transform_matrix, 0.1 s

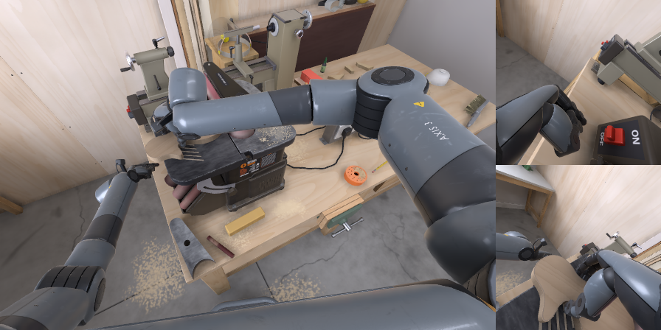R 580 148 1110, -1 0 -100, 75 66 -1, 48, tips 18 12 124, 26 78 125, 6 76 124, -14 43 56. L 675 297 849, 51 -74 -43, -59 -67 45, 0, tips 23 -44 81, 24 -48 124, 6 -44 75, -13 -40 67. Base. Head -7 54. Camera 121 -7 1581, 58 -7 -81, -12 -99 0
right matrix: -0.658 0.753 -0.009 0.580 0.753 0.658 0.002 0.148 0.008 -0.005 -1.000 1.110; gripper: 0.048; thumb: 0.018 0.012 0.124; index: 0.026 0.078 0.125; middle: 0.006 0.076 0.124; ring: -0.014 0.043 0.056
left matrix: 0.621 -0.593 0.513 0.675 -0.022 -0.667 -0.745 0.297 0.784 0.451 -0.427 0.849; gripper: 0.000; thumb: 0.023 -0.044 0.081; index: 0.024 -0.048 0.124; middle: 0.006 -0.044 0.075; ring: -0.013 -0.040 0.067
base: 0.000 0.000 0.000
head: -0.119 0.951

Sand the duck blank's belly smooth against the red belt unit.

right matrix: -0.638 0.770 -0.010 0.585 0.770 0.638 0.002 0.145 0.008 -0.007 -1.000 1.110; gripper: 0.034; thumb: 0.018 0.054 0.111; index: 0.025 0.060 0.122; middle: 0.006 0.052 0.115; ring: -0.013 0.043 0.056
left matrix: 0.622 -0.593 0.512 0.676 -0.023 -0.667 -0.744 0.296 0.783 0.451 -0.428 0.849; thumb: 0.023 -0.045 0.081; index: 0.023 -0.047 0.123
head: -0.118 0.950
